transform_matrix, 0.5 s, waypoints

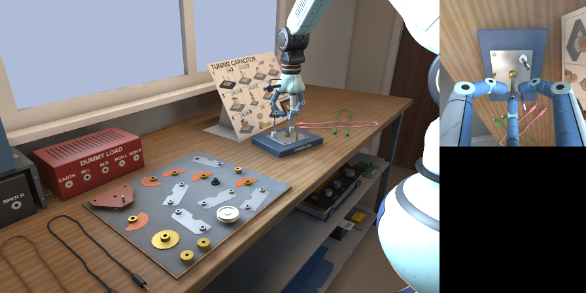R 465 -223 900, 0 -1 -100, 71 -70 0, 20, tips 0 -18 133, 16 9 132, -15 9 132. Base. Camera -57 641 1234, 64 -65 -40, -72 -69 -3
matrix: 0.702 0.712 -0.005 0.465 0.712 -0.702 -0.007 -0.223 -0.008 0.002 -1.000 0.900; gripper: 0.020; thumb: 0.000 -0.018 0.133; index: 0.016 0.009 0.132; middle: -0.015 0.009 0.132
base: 0.000 0.000 0.000

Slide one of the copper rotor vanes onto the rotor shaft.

matrix: 0.666 0.746 -0.006 0.483 0.746 -0.666 -0.004 -0.161 -0.007 -0.002 -1.000 0.935; gripper: 0.032; thumb: 0.000 -0.024 0.132; index: 0.021 0.012 0.132; middle: -0.020 0.012 0.132
